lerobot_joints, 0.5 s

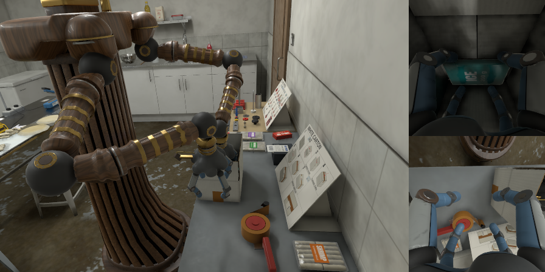R joints 85 70 -101 128 78 -84 -2, 484 -324 961, 0 26 -97, 70 69 18, 104, tips 0 -62 179, 62 0 179, 0 62 179, -62 0 179. L joints 10 82 -127 105 74 -74 146, 483 28 798, 1 30 -95, -72 -66 -21, 112, tips 0 75 179, 71 1 179, 0 -57 179, -56 0 179. Torso joints 411. Base. Camera 629 -1102 1544, -18 88 -43, 98 17 -7
{"right_j1.pos": 85.2, "right_j2.pos": 69.6, "right_j3.pos": -101.3, "right_j4.pos": 127.8, "right_j5.pos": 77.8, "right_j6.pos": -83.5, "right_j7.pos": -1.8, "right_grip.pos": 53, "right_thumb_x.pos": 0.0, "right_thumb_y.pos": -62.1, "right_thumb_z.pos": 178.9, "right_index_x.pos": 61.9, "right_index_y.pos": 0.0, "right_index_z.pos": 178.6, "right_middle_x.pos": 0.3, "right_middle_y.pos": 61.9, "right_middle_z.pos": 179.0, "right_ring_x.pos": -61.9, "right_ring_y.pos": -0.2, "right_ring_z.pos": 178.8, "left_j1.pos": 9.9, "left_j2.pos": 82.4, "left_j3.pos": -127.0, "left_j4.pos": 105.1, "left_j5.pos": 74.1, "left_j6.pos": -74.4, "left_j7.pos": 145.6, "left_grip.pos": 58, "left_thumb_x.pos": 0.0, "left_thumb_y.pos": 74.9, "left_thumb_z.pos": 178.7, "left_index_x.pos": 71.3, "left_index_y.pos": 0.9, "left_index_z.pos": 178.8, "left_middle_x.pos": 0.1, "left_middle_y.pos": -57.0, "left_middle_z.pos": 179.1, "left_ring_x.pos": -55.7, "left_ring_y.pos": 0.0, "left_ring_z.pos": 179.0, "t1.pos": 410.5, "forward.pos": 0.0, "left.pos": 0.0, "turn_left.pos": 0.0}

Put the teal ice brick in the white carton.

{"right_j1.pos": 85.2, "right_j2.pos": 69.5, "right_j3.pos": -101.5, "right_j4.pos": 127.7, "right_j5.pos": 77.6, "right_j6.pos": -83.4, "right_j7.pos": -1.9, "right_grip.pos": 53, "right_thumb_x.pos": 0.0, "right_thumb_y.pos": -61.9, "right_thumb_z.pos": 178.8, "right_index_x.pos": 61.7, "right_index_y.pos": 0.0, "right_index_z.pos": 178.7, "right_middle_x.pos": 0.3, "right_middle_y.pos": 61.9, "right_middle_z.pos": 178.9, "right_ring_x.pos": -61.7, "right_ring_y.pos": -0.2, "right_ring_z.pos": 178.7, "left_j1.pos": 9.5, "left_j2.pos": 87.5, "left_j3.pos": -122.7, "left_j4.pos": 109.3, "left_j5.pos": 79.1, "left_j6.pos": -77.3, "left_j7.pos": 146.8, "left_grip.pos": 36, "left_thumb_x.pos": 0.0, "left_thumb_y.pos": 54.7, "left_thumb_z.pos": 178.7, "left_index_x.pos": 55.3, "left_index_y.pos": 0.4, "left_index_z.pos": 178.7, "left_middle_x.pos": 0.1, "left_middle_y.pos": -55.0, "left_middle_z.pos": 178.9, "left_ring_x.pos": -55.1, "left_ring_y.pos": 0.0, "left_ring_z.pos": 179.1, "t1.pos": 412.7, "forward.pos": 0.1, "left.pos": 0.0, "turn_left.pos": 0.0}
